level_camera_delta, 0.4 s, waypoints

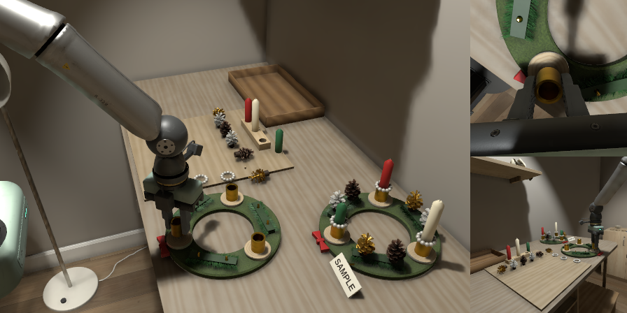R -130 624 640, 0 100 0, 92 0 -39, 29. Camera 1572, -1 57 82, 100 1 0

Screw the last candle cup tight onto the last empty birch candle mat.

R500503500500500500492
